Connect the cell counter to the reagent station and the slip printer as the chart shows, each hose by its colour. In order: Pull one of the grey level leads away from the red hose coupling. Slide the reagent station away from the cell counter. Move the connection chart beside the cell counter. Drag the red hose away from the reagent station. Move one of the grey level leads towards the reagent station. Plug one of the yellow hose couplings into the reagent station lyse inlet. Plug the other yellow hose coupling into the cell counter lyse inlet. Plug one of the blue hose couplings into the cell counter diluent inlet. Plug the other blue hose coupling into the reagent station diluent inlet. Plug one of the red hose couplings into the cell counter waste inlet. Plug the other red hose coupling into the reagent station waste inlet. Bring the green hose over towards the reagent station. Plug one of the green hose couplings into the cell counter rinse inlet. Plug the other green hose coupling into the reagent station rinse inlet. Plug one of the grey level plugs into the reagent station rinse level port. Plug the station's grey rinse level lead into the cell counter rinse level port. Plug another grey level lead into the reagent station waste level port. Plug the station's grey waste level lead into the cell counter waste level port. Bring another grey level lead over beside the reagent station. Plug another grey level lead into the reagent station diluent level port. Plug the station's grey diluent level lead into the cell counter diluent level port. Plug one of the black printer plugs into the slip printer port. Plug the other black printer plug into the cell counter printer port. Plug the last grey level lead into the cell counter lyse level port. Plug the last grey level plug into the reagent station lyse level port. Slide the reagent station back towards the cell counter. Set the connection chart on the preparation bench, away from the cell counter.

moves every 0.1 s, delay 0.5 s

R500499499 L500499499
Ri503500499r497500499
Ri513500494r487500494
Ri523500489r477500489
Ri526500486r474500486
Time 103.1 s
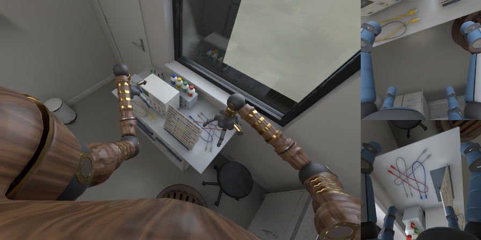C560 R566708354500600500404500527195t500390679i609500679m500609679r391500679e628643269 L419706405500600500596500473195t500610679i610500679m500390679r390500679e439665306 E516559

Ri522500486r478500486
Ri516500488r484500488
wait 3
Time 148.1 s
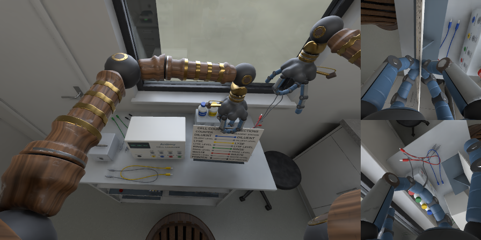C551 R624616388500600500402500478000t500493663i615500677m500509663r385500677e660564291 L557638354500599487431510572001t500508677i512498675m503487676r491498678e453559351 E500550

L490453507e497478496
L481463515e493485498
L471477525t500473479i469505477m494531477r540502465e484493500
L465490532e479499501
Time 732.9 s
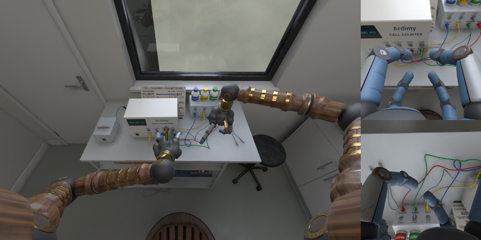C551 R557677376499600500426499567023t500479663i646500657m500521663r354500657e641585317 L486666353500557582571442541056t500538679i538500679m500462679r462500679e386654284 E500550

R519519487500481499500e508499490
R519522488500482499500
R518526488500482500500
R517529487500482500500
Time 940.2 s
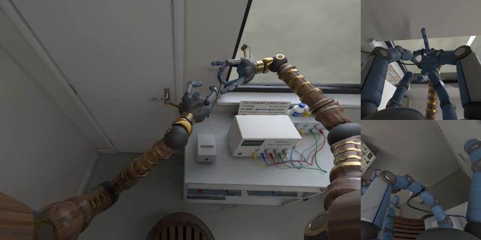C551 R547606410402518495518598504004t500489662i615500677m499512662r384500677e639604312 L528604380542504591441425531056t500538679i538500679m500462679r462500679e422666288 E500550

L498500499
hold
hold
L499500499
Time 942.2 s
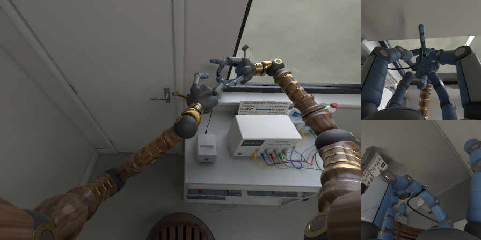C551 R546602410400507495507600500004t500489662i615500677m500512662r384500677e635610312 L534602387542504591441425530056t500538679i538500679m500462679r462500679e427663296 E500550

hold
hold
hold
hold
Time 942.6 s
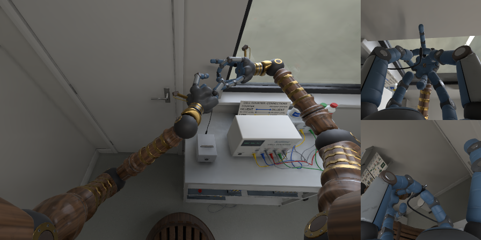C551 R546602410400507495507600500004t500489662i615500677m500512662r384500677e635610312 L534602387542504591441425530056t500538679i538500679m500462679r462500679e427663296 E500550

hold
hold
hold
hold
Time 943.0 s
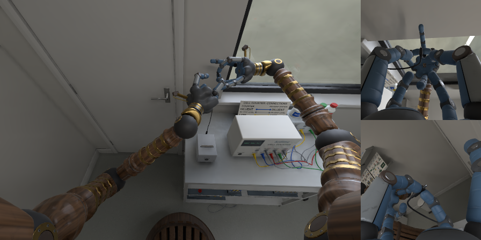C551 R546602410400507495507600500004t500489662i615500677m500512662r384500677e635610312 L534602387542504591441425530056t500538679i538500679m500462679r462500679e427663296 E500550

L500500500501500498500t500505500i505500500m500495500r495500500
L502501501501501495500t500510500i511500500m500489500r490500500
L504502503501501492500t500511500i512500500m500488500r489500500
L506502505501501490500m500492500
L509503507501501487500i504500500
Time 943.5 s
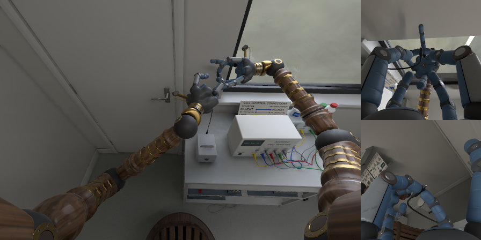C551 R546602410400507495507600500004t500489662i615500677m500512662r384500677e635610312 L534602387542504591441425530056t500538679i538500679m500462679r462500679e427663296 E500550

L510503510502501486500
L511502515502501491500
L510499520
L509497521500500499500
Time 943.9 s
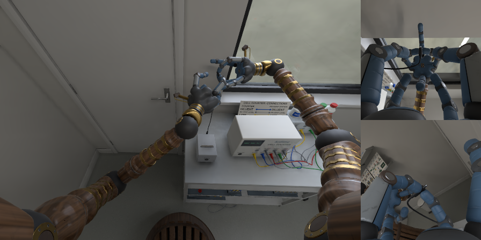C551 R546602410400507495507600500004t500489662i615500677m500512662r384500677e635610312 L537603389543498590434432530077t500549679i549500679m500452679r452500679e429665292 E500550

L508497519
L506497515
L504498510
L502499506
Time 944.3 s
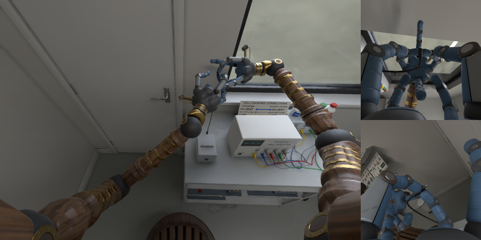C551 R546602411400507495507600500004t500489662i615500677m499512662r384500677e635610312 L542603396543490590425440530079t500550679i550500679m500451679r451500679e432665293 E500550

L501499503
R498499498 L500499501
hold
hold
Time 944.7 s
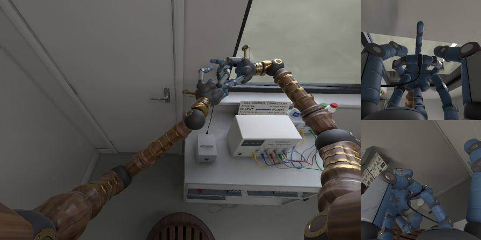C551 R546603410400507495507600500004t500489662i615500677m500512662r384500677e635610312 L545603403543491590425441530079t500550679i550500679m500451679r450500679e434661299 E500550

hold
hold
hold
L498499498
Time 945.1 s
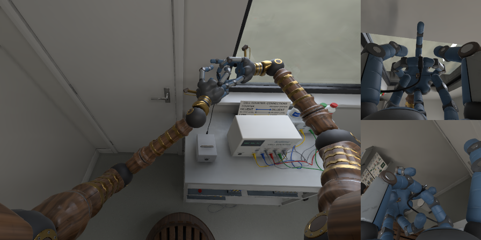C551 R545603410400507495507600500004t500489662i615500677m500512662r384500677e635610312 L546603405543491590425441530079t500550679i550500679m500451679r450500679e434660301 E500550

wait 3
Lt500495500i494500500m500505500r506500500
hold
Lt500495500m500505500r506500500
Lt500495500i494500500m500506500r506500500
Lt500495500i494500500m500505500r506500500
Lt500495500i494500500m500506500r506500500
Lt500495500i494500500m500506500r506500500
Lt500495500i494500500m500506500r506500500
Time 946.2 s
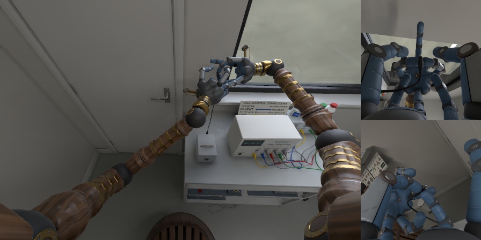C551 R545603410400507495507600500004t500489662i615500677m500512662r384500677e635610312 L546603405543491590425441530071t500545679i545500679m500454679r455500679e434660300 E500550

Lt500495500i494500500m500506500r506500500
Lt500495500i494500500m500506500r506500500
Lt500495500i494500500m500506500r506500500
Lt500495500i494500500m500506500r506500500
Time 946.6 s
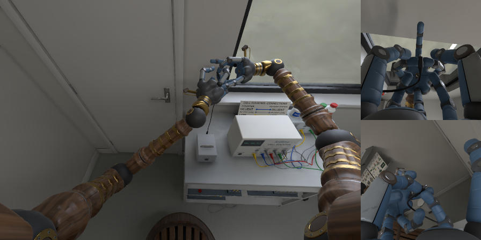C551 R545603410400507495507600500004t500489662i615500677m500512662r384500677e635610312 L546603405543491590425441530059t500540679i539500679m500460679r461500679e434660300 E500550

Lt500495500i494500500m500506500r506500500
Lt500495500i494500500m500506500r506500500
Lt500495500i494500499m500506499r506500499
Lt500495500i494500499m500506499r507500499
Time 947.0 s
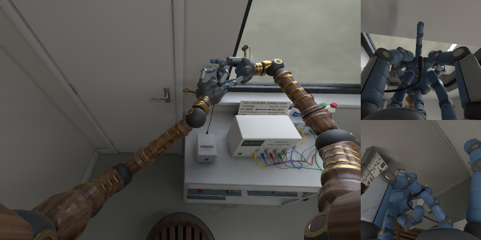C551 R545603410400507495507600500004t500489662i615500677m500512662r384500677e635610312 L546603405543491590425441530046t500533679i532500679m500467679r468500679e434660300 E500550

Lt500495500i494500500m500506500r506500500
Lt500495500i495500500m500505500r505500500
Lt500495500i500500499m500505500r505500500
Lt500495500i501500499m500506500r506500500
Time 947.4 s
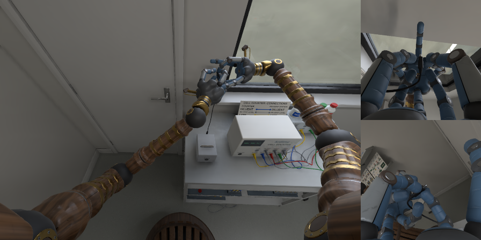C551 R545603410400507495507600500004t500489662i615500677m500512662r384500677e635610312 L546603405543491590425441530033t500527679i526500680m500474679r475500680e434660300 E500550

Lt500495500m500505500r506500500
Lt500495500m500506500r506500499
Lt500495500m500501499r502500499
Lt500495500
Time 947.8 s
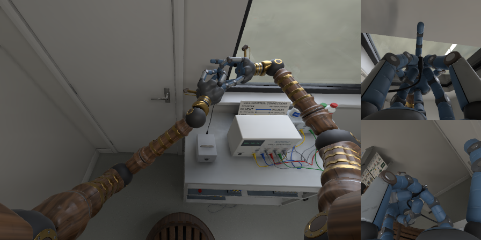C551 R546602410400507495507600500004t500489662i615500677m499512662r384500677e635610312 L546603405543491590425441530021t500521679i521500680m500480679r481500679e434660300 E500550

Lt500498498i497499498m500506497r506500497
Lt500495496i492499496m500513494r512500494
Lt500492494i487500493m500519491r517500491
Lt500490494i486499493m499518490r517500490
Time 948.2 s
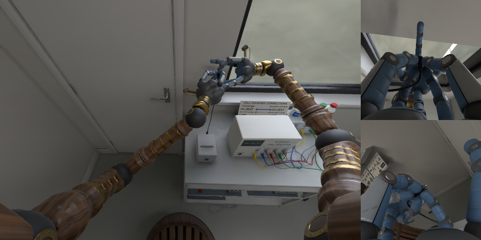C551 R545603410400507495507600500004t500489662i615500677m499512662r384500677e635610312 L546603404543491590425441530012t500516679i522501679m500484680r485500680e434660300 E500550

Lt500493496i491499496m499513493r512499493
hold
Lt500492496i490499495m499514492r514499493
Lt500491495i488498494m499516491r515499491
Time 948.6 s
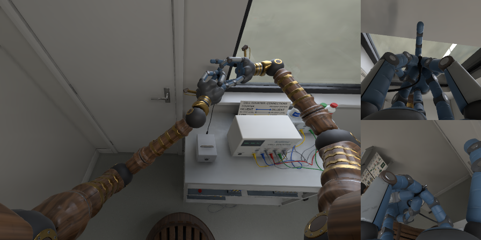C551 R545603410400507495507600500004t500489662i615500677m500512662r384500677e635611312 L546603404543491590425441530009t500514678i521501678m500485680r487500679e434660300 E500550

Lt500493497i491498496m499513494r512499494
Rt500509493m502486489 Lt500492496i489498495m499515492r514499492
Rt500500501m500499500e494504504 Lt500491495i487498494m499516491r516499491
Rt500499500m500501500 Lt500490494i487499493m499517489r517499490
R498499499t500498500m500502500 Lm499517490
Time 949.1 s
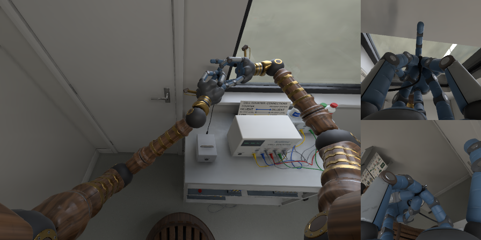C551 R545603410400508495508600501004t500489662i615500677m500512662r384500677e635611312 L546603404543491590425441530008t500514679i520501678m500486680r487500679e434660300 E500550

Rt500498499m500503499 Lr515499491
Rt500497499i502500499m500503500r498500499 Lt500492496i490500495m497514492r512499493
Rt500492500i513500494m499507500r486500493 Lt500492495i489500494m500513492r508500495
Rt500492500i517500491m499508501r483500491 Lt500495497i492500496m501510495r504500498
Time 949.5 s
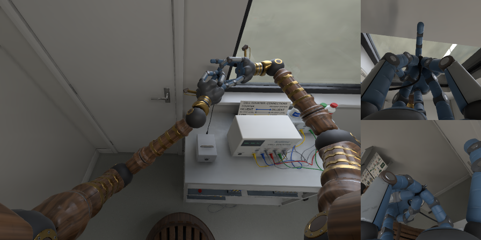C551 R546602410400508495508600500005t500488663i615500677m500513663r384500677e634612312 L546603404543491590425441530008t500513679i520500678m501486680r488501679e434661300 E500550

Rt500495501i521500488m500509502r480500487 Lm501509495r508500496
Rt500498501i518500487m500507502r485500490 Lt500494497i493500497
Ri513500490r487500490 Li493500496m500511494
R499499500i508500493m500504502r491500493e493504505 Li492500496
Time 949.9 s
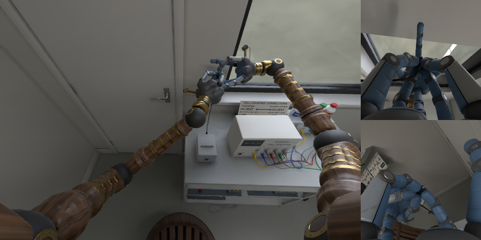C551 R546602410400508495508600500010t500485662i616500676m500515661r384500677e634612312 L546603405543491590425441530005t500512678i519500677m499488678r491500677e434660300 E500550

R502498501t500501500i505500496m500503503r496500496e492504506
R506498502m500500501r496500496
R515497503m500497500
R527497502m500496499r495500496
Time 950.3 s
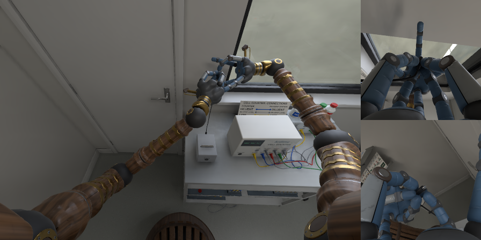C551 R546602410400507495507600500024t500479663i639500663m500522662r361500663e634612312 L546603405543491590425441530006t500513678i519500678m500487679r491500678e434660300 E500550

R533497501501500499500
R530498499503500495500r496500496
R530500497506500492500r499500499e511480500
R536501496508500489500
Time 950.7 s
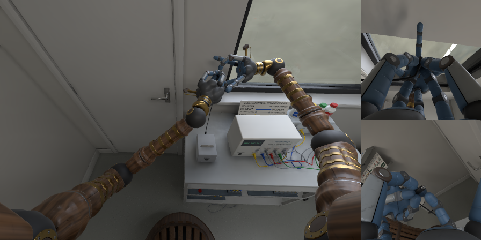C551 R547602411400507495507600500026t500479663i646500658m500525664r357500661e633613313 L546602404543491590425441530006t500513678i519500678m500488679r491500678e434660300 E500550

R541501496508500488500 L504497499500500504500
R542501495508500487500 L515495500501500510500
R542503494508500487500e513476496 L523494500501500515500
R542505493508499487500 L527493499501500518500
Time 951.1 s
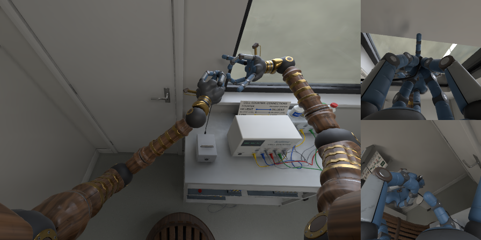C551 R562602412401512495512599504022t500480663i646500657m500521663r354500657e637607312 L546603404543491590425441530006t500513678i519500678m500488679r491500678e434660300 E500550

R541506492508498486500 L527493496501500519500
R539506490509498485500e513475493 L525493491501501519500t500492496i490500495m500513493r510500494
R538506489509498484500e514474491 L522494487501502518500t500491495i488500494m500514492r512500493
R538506489509498484500e511480491 L520494483501502518500m500515491r512500492
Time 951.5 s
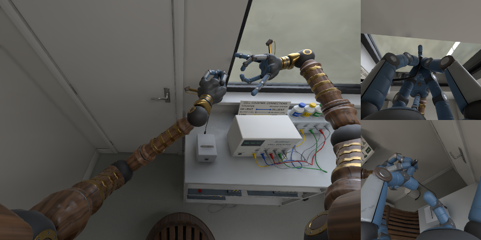C551 R580604412404530498529594516022t500480663i646500657m500521663r354500657e644598309 L550601405544494590431433529006t500513678i519500678m500488679r491500678e435655309 E500550

R538507489509497484500e509483492 L517495481501502518500
R538509489509497484500e509485492 L515496480500503518500
R538509488508497484500e509487490 L514497478500504519500
R537509488508496484500e509485489 L511497477501504518500
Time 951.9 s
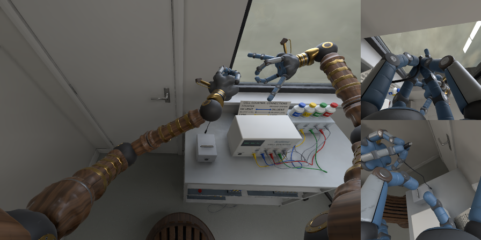C551 R599608408413548501547584529022t500480663i646500657m500521663r354500657e650588303 L562600403545505589453416528006t500513678i519500678m500488679r491500678e440642322 E500550

R537509488508496484500 L509498476501504518500
R537509488507496484500 L508497474501505518500
R537509488507495484500 L506497473500505518500
R537509488507495484500 L504498473500506518500
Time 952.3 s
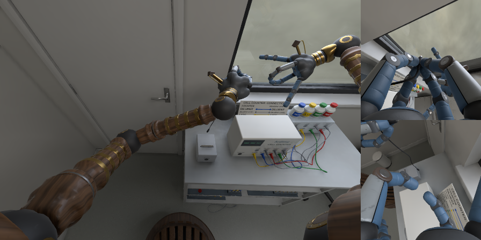C551 R617613405426567506563566542022t500480663i646500657m500521663r354500657e656583297 L570599395545517588479406528005t500513678i519500677m500488679r491500677e445631331 E500550

R532508489506496485500e507490488 L503498473501506517500
R525506490504497488500 L502498473501507517500
R516503493502498492500 L501499475500507516500
R506501497501499496500 L501499479500506513500
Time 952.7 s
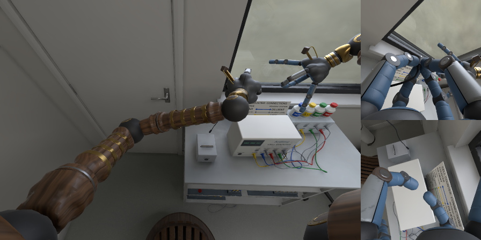C551 R635618400443581510573544553022t500480663i646500657m500521663r354500657e660578290 L575598385545527585507404527005t500513678i519500677m500488679r491500677e449621337 E500550

L500499486500504509500
R498499499 L500499493t500492495i492501495m500513492r510500494
Lt500494497i494501497m500511494r508500496
hold
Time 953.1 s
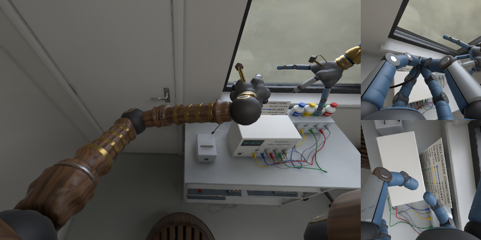C551 R649622397459590514576525560022t500480663i646500657m500521663r354500657e663575284 L576598373544538581535409523005t500513678i519500677m500488679r491500677e453612342 E500550

Lt500494496
Lt500494496i492500496
hold
hold
